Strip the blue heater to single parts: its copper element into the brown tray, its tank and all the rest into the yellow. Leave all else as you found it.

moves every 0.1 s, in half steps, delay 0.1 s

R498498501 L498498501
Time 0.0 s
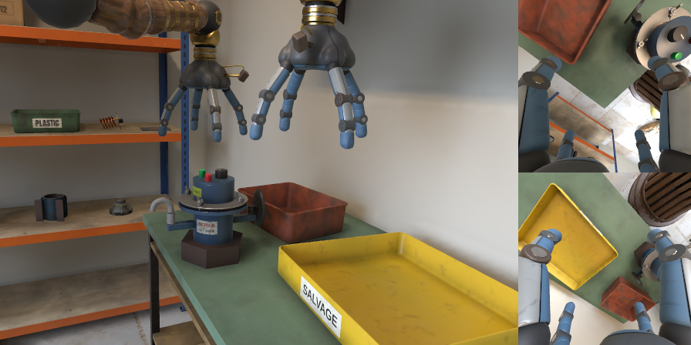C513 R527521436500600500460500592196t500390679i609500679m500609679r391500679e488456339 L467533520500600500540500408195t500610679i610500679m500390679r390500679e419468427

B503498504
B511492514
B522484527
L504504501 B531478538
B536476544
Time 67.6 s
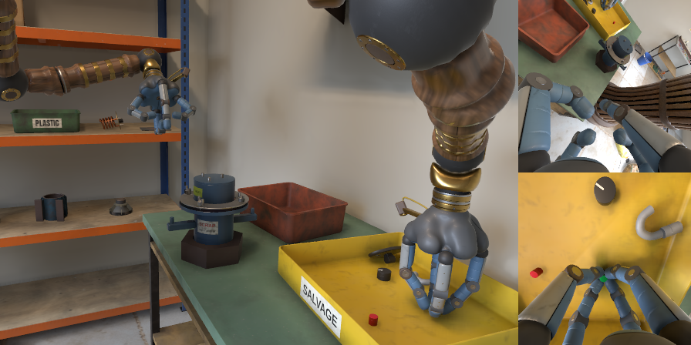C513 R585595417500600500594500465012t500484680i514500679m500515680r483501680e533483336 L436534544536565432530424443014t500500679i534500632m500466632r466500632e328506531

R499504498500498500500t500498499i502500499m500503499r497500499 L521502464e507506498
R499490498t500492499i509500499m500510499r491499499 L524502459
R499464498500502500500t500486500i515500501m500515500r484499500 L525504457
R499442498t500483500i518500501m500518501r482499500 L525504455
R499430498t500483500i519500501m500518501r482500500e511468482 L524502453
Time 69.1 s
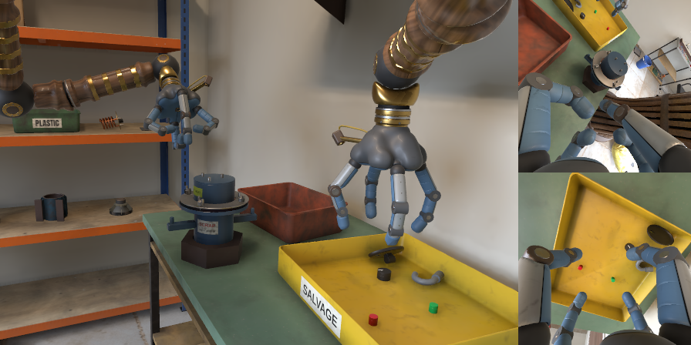C513 R556560432500600500600500509115t500433679i566500678m500567679r433500678e540466332 L458539510535564431530423443014t500500679i534500632m500466632r466500632e339517521

R403472549499452502500e520488547 L522516460
R401472548499452502500e518488553 L521518462
R401474548500452500500e518488559 L518520468
R403476549500452500500e517492565 L512520474
R405474549499452502500e517490571 L507518481
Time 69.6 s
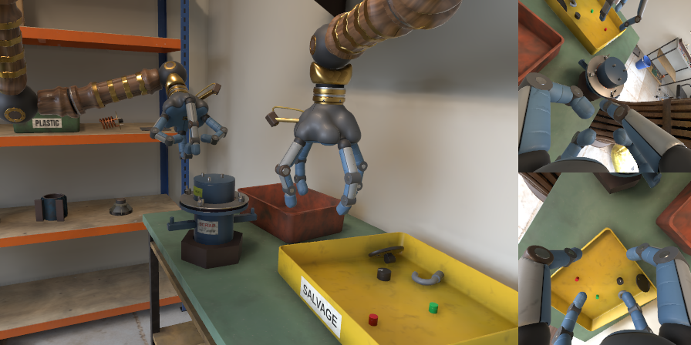C513 R530553446501600500585499552115t500433679i566500678m500567679r433500678e545463346 L464545501535564431529423443014t500500679i534500632m500466632r466500632e342521517

R405472549499454502500e515488579 L506516487
R403474549499454502500e512488582 L505516489
R401476548501452502500e506490587 L507514483
R403474547502454501500e503488590 L509510477
R405474548500456500500 L509508476
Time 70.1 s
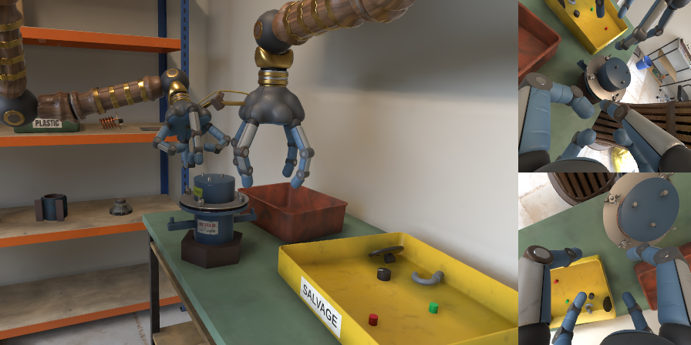C513 R504546460500600500554500584115t500433679i567500678m500567679r433500678e548459369 L467549497535564431529423444014t500500679i534500632m500466632r466500632e344523515

R408474546500464500500 L509508476
R413476542500474500500 L509508477
R430482532501486502500 L508506479
R452488522501494502500e489500547 L508506479
R474492511 L507504483
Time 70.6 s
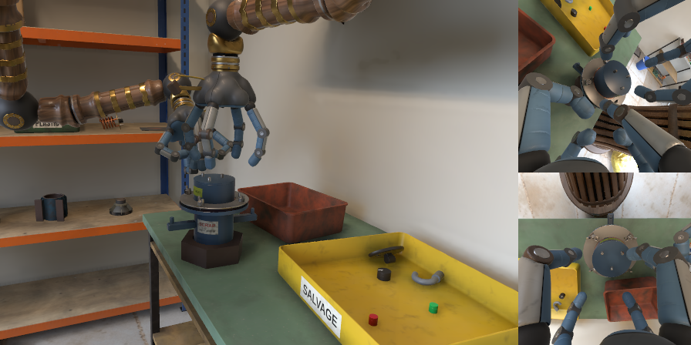C513 R482540471500600500531500595115t500433679i567500678m500567679r433500678e545459391 L469552491535564431529423444014t500500679i534500632m500466632r466500632e345524513

R489496503
hold
L499498496
hold
R501510496 L502506494
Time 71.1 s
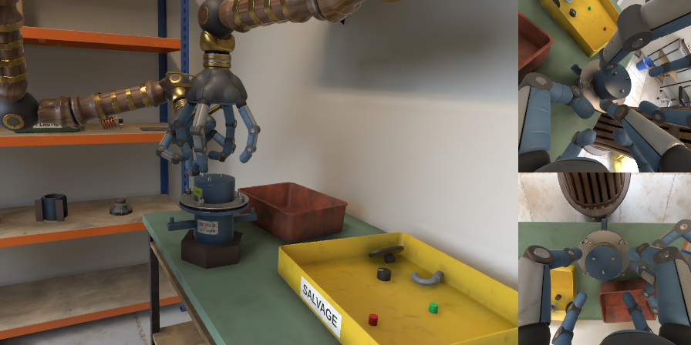C513 R479540472500600500531500595115t500433679i567500678m500567679r433500678e545459392 L470552490535564431529423443014t500500679i534500632m500466632r466500632e345524513

R500528494 L503520488502500501500
R500546494 L505530483
R500556494501500498500 L504534485502498499500
R499554496e492524500 L503532490
R499542498e494516500 L500528494
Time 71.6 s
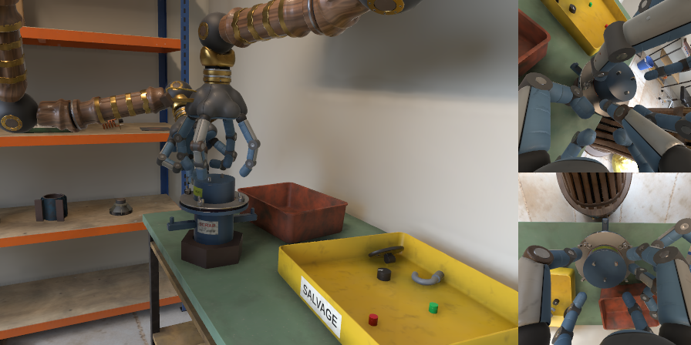C513 R480551472500600500531500595115t500433679i567500678m500567679r433500678e543465391 L471559487536564432530424443014t500500679i534500632m500466632r466500632e345526510

R499524498 L499520498
R499510498
hold
hold
hold
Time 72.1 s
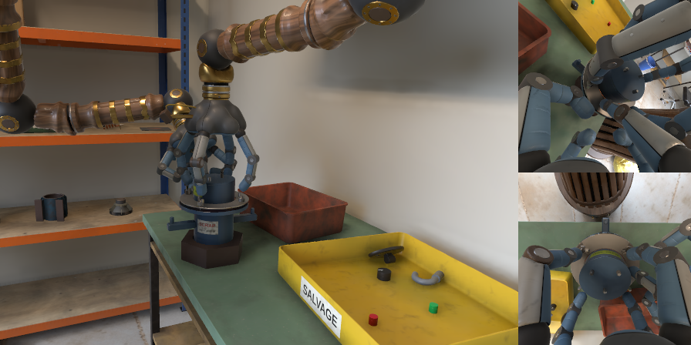C513 R479555472500600500530500595115t500433679i567500678m500567679r433500678e542467391 L471563487536564432530424443015t500501679i534500632m500466632r466500632e345526510

Rt500506500i495500500m500494500r505500500
Rt500511500i489500500m500489500r511500500 Lt500498499
Rt500512500i488500500m500488500r512500500
Rt500512500i488500500m500488500r512500500
Rt500512500i489500500m500488500r512500500
Rt500504500i499500500m500497500r503500500
